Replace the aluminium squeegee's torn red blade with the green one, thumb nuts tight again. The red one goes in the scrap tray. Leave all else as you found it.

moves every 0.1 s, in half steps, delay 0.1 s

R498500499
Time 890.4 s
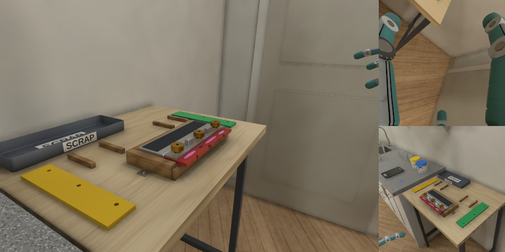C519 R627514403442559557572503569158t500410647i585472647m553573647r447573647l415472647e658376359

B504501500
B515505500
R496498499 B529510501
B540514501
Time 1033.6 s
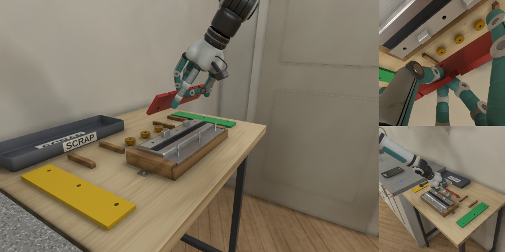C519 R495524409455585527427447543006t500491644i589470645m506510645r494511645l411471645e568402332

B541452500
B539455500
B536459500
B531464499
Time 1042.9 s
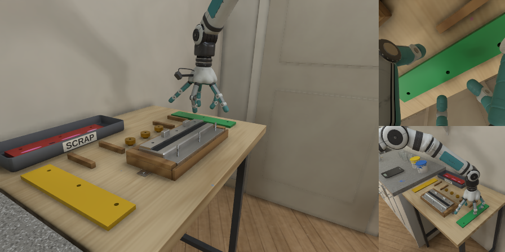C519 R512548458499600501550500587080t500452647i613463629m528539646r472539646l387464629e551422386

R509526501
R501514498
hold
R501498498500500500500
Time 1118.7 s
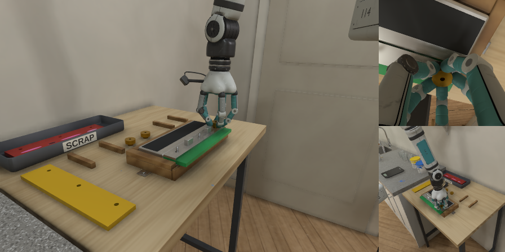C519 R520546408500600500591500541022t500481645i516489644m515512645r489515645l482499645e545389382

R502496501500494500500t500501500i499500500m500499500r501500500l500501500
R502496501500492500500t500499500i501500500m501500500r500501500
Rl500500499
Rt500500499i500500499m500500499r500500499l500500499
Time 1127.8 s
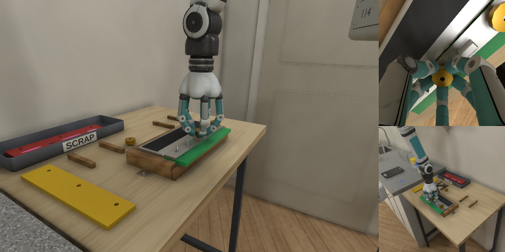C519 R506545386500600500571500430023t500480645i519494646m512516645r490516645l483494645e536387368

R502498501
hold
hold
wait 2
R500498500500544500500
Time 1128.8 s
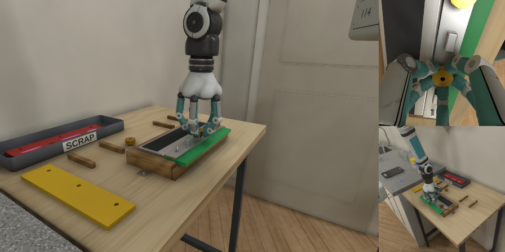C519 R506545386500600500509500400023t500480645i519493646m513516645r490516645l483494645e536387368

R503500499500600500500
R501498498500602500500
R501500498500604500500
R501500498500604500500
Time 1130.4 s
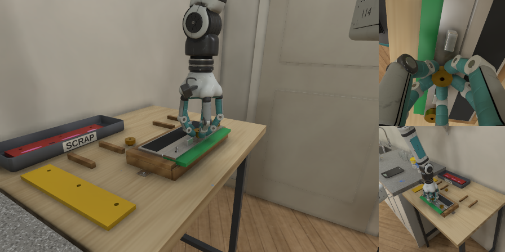C519 R506546386501600500492500600023t500480646i519494646m512516645r489515645l482494645e536387368

R498500499500606500500
R499500502500604500500t501511494m493485491
R499500502502604501500
R499500502502606501500
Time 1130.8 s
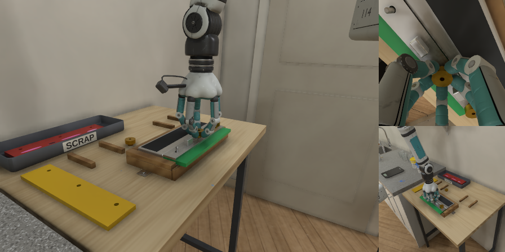C519 R506546386501600500565500576023t500480645i519494645m512516645r489515645l482494645e536387368

R499500502502606501500
R499500502502606501500
R499500502501604503500t501506497i492503496m497492496r503494497l507502497
R499500502499604502500t500499500i499500500m500499500r500499500l501500500
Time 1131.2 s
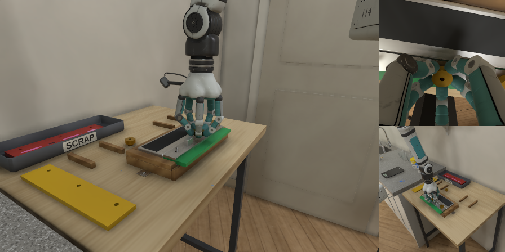C519 R506546386500600500600500506024t500480645i519494646m512517645r489516645l482494645e536387368

R501500503500586500500i501500500m501500500r499500500l499500500
R501500503500544500500t500499500r499500500
Ri501500500m500500499l500499500
Rt500499500i501500500m501501500r499500500l499499500
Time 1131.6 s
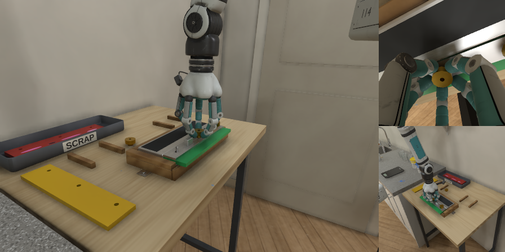C519 R506546386500600499594500467028t500478646i520493646m513518646r488518646l480494646e536387369

R502500501502500501500t500497500i503499500m502502500r499501499l498499500
Ri502499500m502502500r499501499l498499499
Rt500499500r499500499
R503496499500480500500m500500499r499500499
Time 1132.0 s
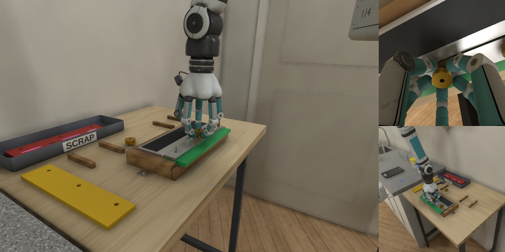C519 R506546386499600500594501467032t500476646i522493646m515520646r487519645l479493645e536387368

R503494499500438500500m499499500
R503494499500408500500
R503496499500398500500t500499500i502500500m500501501r499501501l498500501
R501498498500396500500
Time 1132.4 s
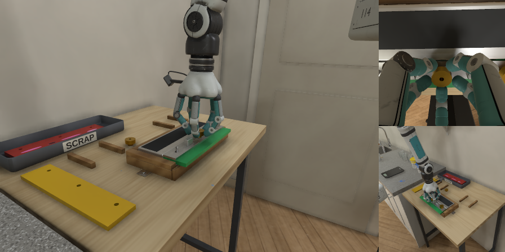C519 R506545386500600500597500526032t500476646i523493646m514519646r486519645l478492645e536387368

R500498500500396500500t500498501m501501501r499502502l498500501
R502498501500396500500i501499501m501501501l498500501
R503498499500394500500
R503498499500394500500m501501500
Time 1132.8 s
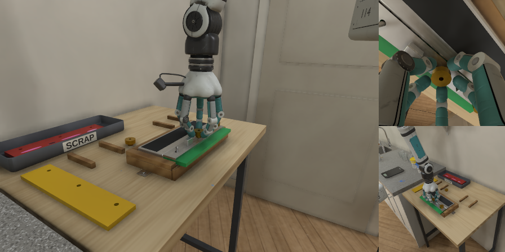C519 R506545386500600500549500587036t500474647i525492647m515521647r485521647l476492647e536387368

R502498501500396500500
R502500501500396500500
R502500501500396500500
R501498498500396500500
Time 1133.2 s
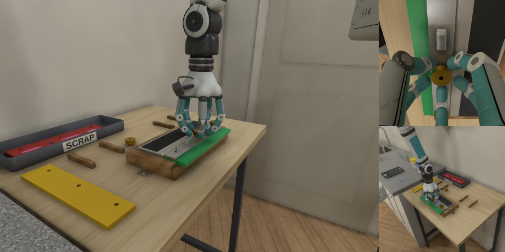C519 R506545386500600500472500596036t500474647i525492647m515521647r485521647l475492647e536387368

R501498498498396499500
R503498499498396499500
R502498501500396500500
R502498501500396500500
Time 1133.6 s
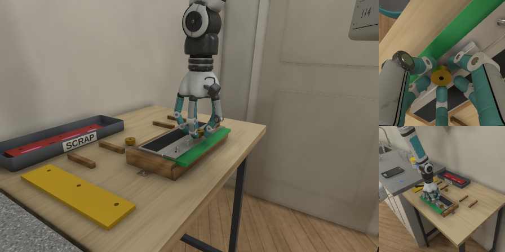C519 R506545386501600500412501547036t500474647i525492647m516521647r485521647l475492647e536387368

R503500499500396500500
R503500499499396502500
R503498499499396502500
R502498501500396500500
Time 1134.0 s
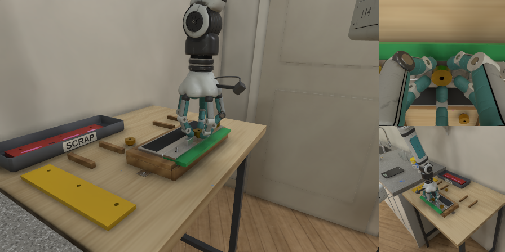C519 R506545386500600500404500471036t500474647i525492647m516521647r485521647l475492647e536387368

R500498500500396500500
R501498498500396500500
R503498499500396500500
R503498499500394500500
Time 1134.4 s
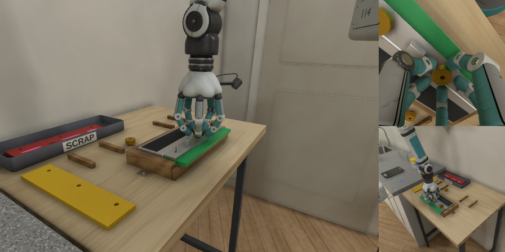C519 R506545386500600500445500416036t500474647i525492647m516521647r485521647l475492647e536387368

R502500501500394500500
R502500501500396500500
R503498499499396502500t500502500i498501500m499498500r502498500l502500500
R503498499499396502500t500505500i495502500m497496500r503496500l505501500
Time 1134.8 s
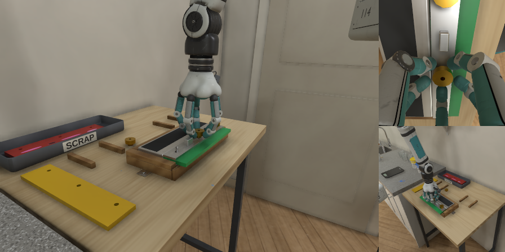C519 R506545386500600500521500402036t500474647i525492647m516521647r485521647l475492647e536387368

R502498501500404500500t500505500i495502500r503495500
R502498501500440500500t500505500i495502500m497496500r503496500l505501500
R501498498500486500500t500503499i496502498m498497498r503496498l504501498
R503498499502538501500t500505497i491503495m494492495r506492495l509503495
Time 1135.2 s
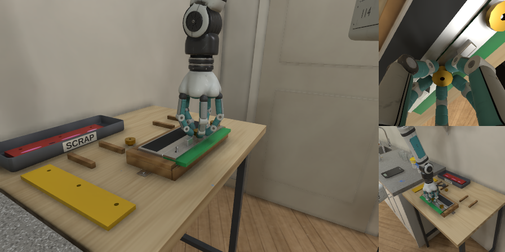C519 R506545386500600500569500428026t500480647i520494647m513518647r487517647l480493647e536387368

R503500499502580501500t500506496i490503494r506492494
R502498501500598500500t500505497i492503495m494494496r505493495
R502498501500600500500t500507496i488505493m491491494r507489493l512504494
R500498500500600500500t500509495i485506492m489488492r509487492l515505492
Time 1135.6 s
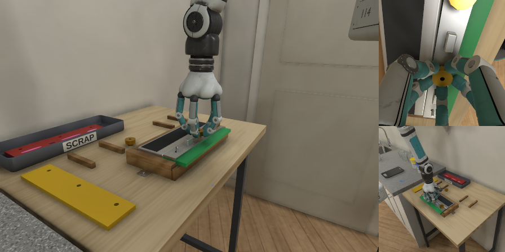C519 R506545386500600500519500402024t500481645i519494646m513517646r488516646l481493646e536387368

R501496498500600500500t500510495i484505491m489487491r510486491l515505491
R501496498500602500500
R500496500500604500500l515506491
R502496501500604500500i484506491
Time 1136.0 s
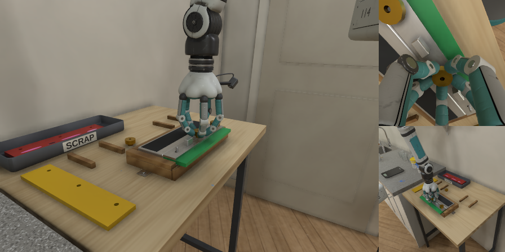C519 R506545386500600500445500416023t500481645i519494646m513516646r489515646l482493645e536387368

R502496501502604501500r509487492l514506492
R500496500502604501500
R500496500500606500500m488489492
R500496500500606500500
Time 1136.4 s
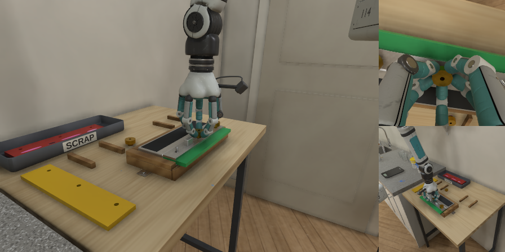C519 R506545386500600500400500490023t500481645i519494646m513516646r489516646l482493646e536387368

R500496500500604500500
R500496500500604500500
R500496500500606500500
R500496500502606501500
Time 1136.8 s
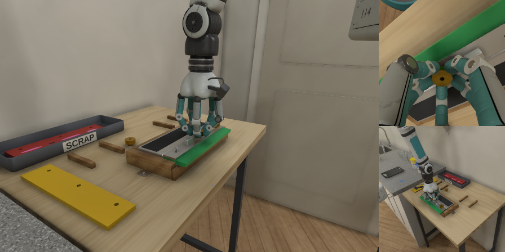C519 R506545386501600500417501556023t500481645i519494646m512516645r488515646l482493646e536387368

R499496502502604501500
R499496502500604500500
R501496503500606500500
R501496503502606501500
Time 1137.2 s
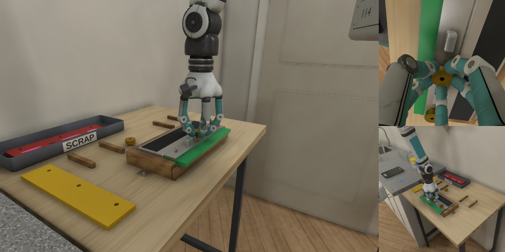C519 R506545386501600500492500600023t500481645i519494646m512516645r488515646l482493646e536387368

R502496501502604501500
R502496501499604502500
R502498501499606502500
R502496501500606500500
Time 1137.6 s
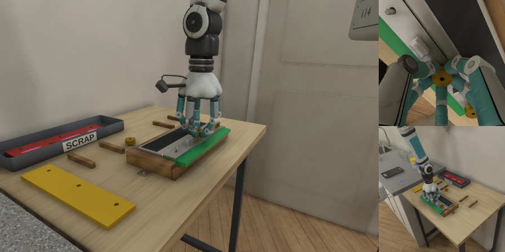C519 R506545386500600499566501575023t500481645i519494646m512516646r488515646l482493646e536387368

R502496501501604498500
R502498501500604500500
R502496501502606501500t500506498i491503496m493494496r506492496l509504496
R502496501502606501500t500501500i499500500m499499500r501499500l501500500
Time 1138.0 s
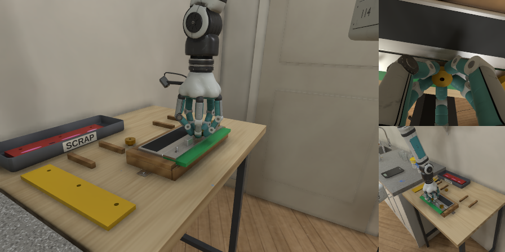C519 R506545386500600500600500505023t500481645i519494646m512516646r488516646l481493646e536387368

R502498501500588500500t500499500i501500500m501500500r500500499l499500500
R502498501500548500500m500500499r500500499
Rt500499499i501500499m500500499r500500499l500500499
Rt500499499m500501499r499500499l499499499
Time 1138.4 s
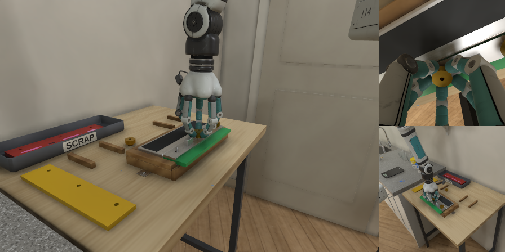C519 R506545386500600500594500465027t500480646i520494646m514517646r487518647l480493646e536387368

Rt500496500i503499500m501503500r498502500l497498500
Rt500497500r498502500
R503498499500472500500m501502500l498499500
R503498499500430500500t500498500i502499500r499502500l498500500
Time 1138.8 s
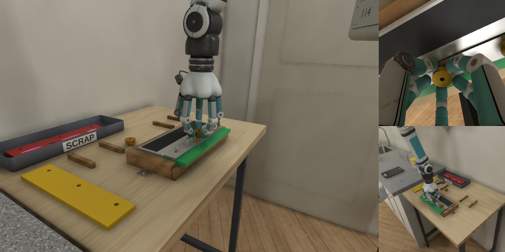C519 R506545386500600500596500473033t500476645i523493646m515520646r485520646l477491646e536387368

R503498499500404500500t500498501m501501500l498501500
R503500499500396500500t500498501i502499501m501501501
R503500499500394500500
R501498498500394500500
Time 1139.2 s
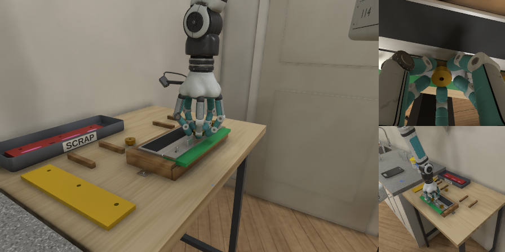C519 R506545386500600500593500538036t500474646i524492646m516521646r485521646l476492646e536387368

R500498500500396500500
R502498501498396499500
R503498499498396499500
R503498499499396502500
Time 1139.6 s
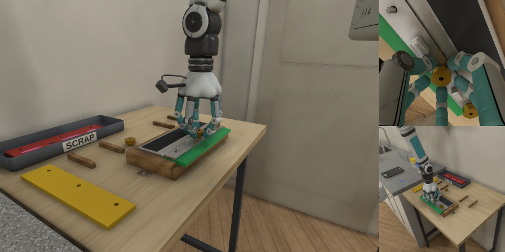C519 R506545386501600500529500596036t500474646i525492647m516521647r485521646l475492646e536387368

R502498501499394502500
R502498501500394500500
R502500501500396500500
R503500499500396500500
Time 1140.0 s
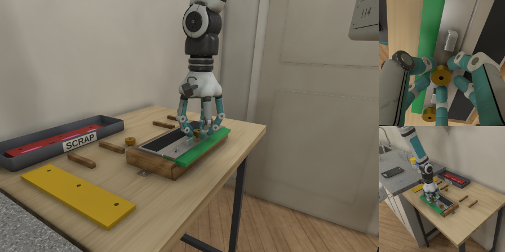C519 R506545386500600500460500592036t500474646i525492647m516521647r485521646l475492646e536387368

R503498499500396500500
R501498498500396500500
R500498500500394500500
R502498501500394500500
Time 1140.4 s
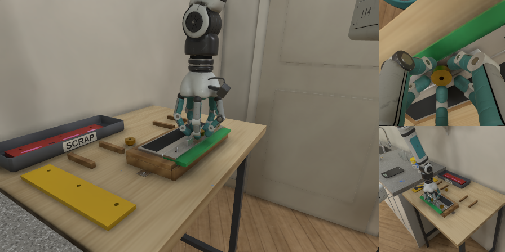C519 R506545386501600500407501536036t500474646i525492647m516521647r485521646l475492646e536387368

R503498499500396500500
R503498499499396502500
R503498499499396502500
R502500501500396500500
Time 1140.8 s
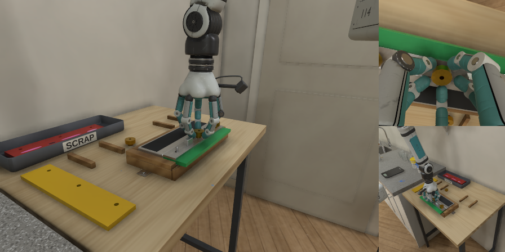C519 R506545386500600500409500458036t500474646i525492647m516521647r485521646l475492646e536387368

R502500501500394500500
R501498498500396500500
R503498499500398500500
R503498499500400500500
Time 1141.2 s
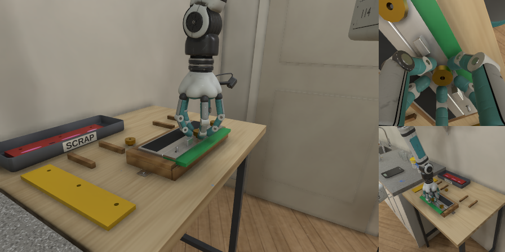C519 R506545386500600500475500403036t500474646i525492647m516521647r485521646l475492646e536387368

R503498499500400500500
R502498501500400500500t500501500i497501500m498498500r501499500l501500500
R502498501500400500500t500504500i495502500m497496500r503496500l504501500
R503500499499406502500i495502499
